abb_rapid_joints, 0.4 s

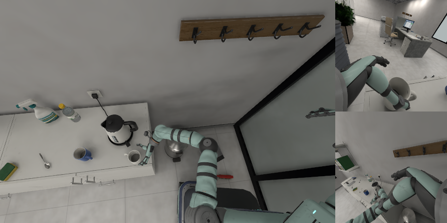R joints 107 64 -29 92 -84 90 -127, 325 -66 719, -36 81 -47, 92 38 -4, 81, tips 13 -10 103, 18 89 104, 3 90 105. L joints 91 1 130 88 10 72 -23, 318 544 150, -14 82 -55, 96 25 13, 81, tips 12 18 99, 18 -97 100, 3 -98 100. Torso joints 340. Camera 141 399 1139, 44 -1 -90, 6 -100 4
T_ROB_R: MoveAbsJ [106.8,64.0,-29.0,91.6,-84.0,89.7,-127.4], vmax, fine, tool0;
T_ROB_R: g_MoveTo 80.6;
T_ROB_R: Set_thumb [12.6,-10.3,103.3];
T_ROB_R: Set_index [17.8,89.0,104.3];
T_ROB_R: Set_middle [3.4,89.6,105.3];
T_ROB_L: MoveAbsJ [90.9,0.6,130.5,87.5,9.8,71.6,-23.0], vmax, fine, tool0;
T_ROB_L: g_MoveTo 80.6;
T_ROB_L: Set_thumb [12.4,18.0,98.7];
T_ROB_L: Set_index [17.8,-96.7,99.5];
T_ROB_L: Set_middle [3.4,-98.0,100.2];
Set_torso [339.9];

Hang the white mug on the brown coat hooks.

T_ROB_L: MoveAbsJ [92.1,-1.4,135.7,91.8,5.6,59.9,-23.1], vmax, fine, tool0;
T_ROB_L: Set_thumb [12.4,18.2,98.6];
T_ROB_L: Set_index [17.7,-96.9,99.4];
T_ROB_L: Set_middle [3.4,-98.2,100.2];
